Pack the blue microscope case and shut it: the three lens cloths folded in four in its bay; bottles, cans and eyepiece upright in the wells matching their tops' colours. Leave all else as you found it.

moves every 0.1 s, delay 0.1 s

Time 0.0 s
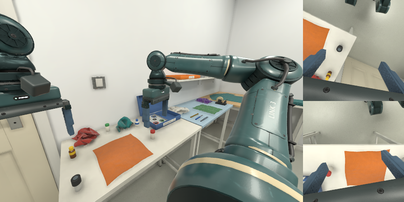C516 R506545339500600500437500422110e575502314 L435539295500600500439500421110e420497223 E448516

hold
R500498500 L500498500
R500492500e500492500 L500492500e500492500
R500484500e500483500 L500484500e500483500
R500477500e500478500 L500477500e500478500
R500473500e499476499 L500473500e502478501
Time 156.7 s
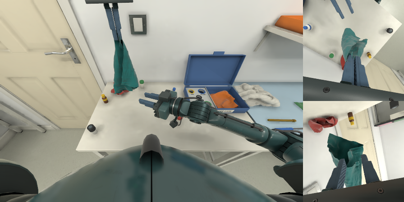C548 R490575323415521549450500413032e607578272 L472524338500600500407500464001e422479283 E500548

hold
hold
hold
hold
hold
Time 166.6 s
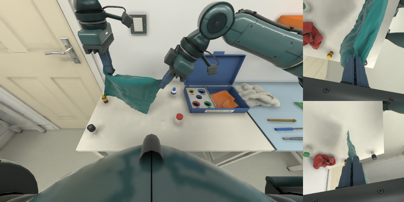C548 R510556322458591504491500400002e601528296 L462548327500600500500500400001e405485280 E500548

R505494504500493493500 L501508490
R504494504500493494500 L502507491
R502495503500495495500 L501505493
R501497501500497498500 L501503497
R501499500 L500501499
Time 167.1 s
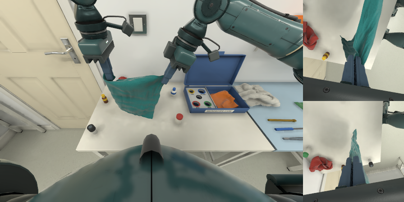C548 R511554323466594500500500400002e598525298 L463551323500600500500500400001e403486279 E500548

hold
R500500500500500500500
L500500500
hold
hold
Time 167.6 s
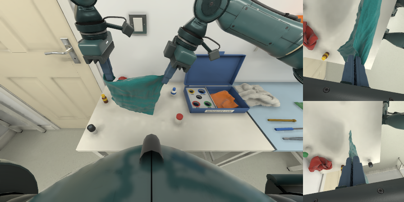C548 R511554323466594500500500400002e598525298 L463551323500600500500500400001e403486279 E500548

hold
hold
hold
hold
hold
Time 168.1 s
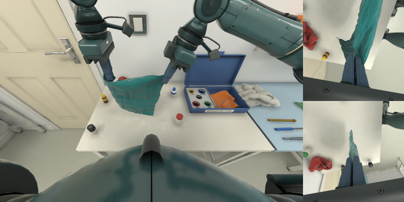C548 R511554323466594500500500400002e598525298 L463551323500600500500500400001e403486279 E500548

hold
hold
hold
hold
hold
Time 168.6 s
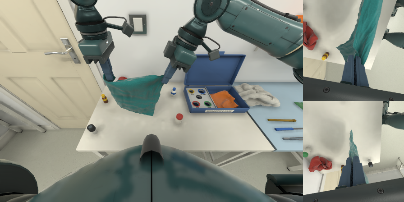C548 R511554323466594500500500400002e598525298 L463551323500600500500500400001e403486279 E500548

hold
hold
hold
hold
L500500500500500496500
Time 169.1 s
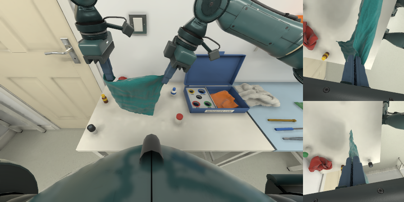C548 R511554323466594500500500400002e598525298 L463551323500600500500500400001e403486279 E500548

L500499500500500492500
L499499500500499488500
L500499500500499485500
L500499500500500483500
L499499500500500483500e476518489
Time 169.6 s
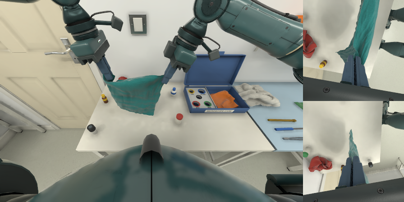C548 R511554323466594500500500400002e598525298 L463550323526597500500500400001e392493276 E500548

L499499500500500483500
L500499500500500483500
L500499500499500483500
L499498500500500483500
L499499500500500483500
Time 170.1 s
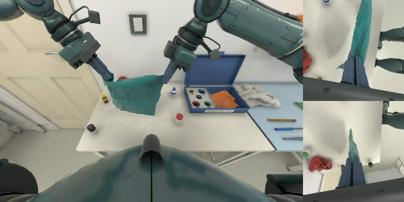C548 R511554323466594500500500400002e598525298 L462550323552586500500500400001e381504270 E500548

L500499500500500482500
L500499500500500483500
L499499500500500483500
L500499499499500483500e490517490
L500499500499500483500
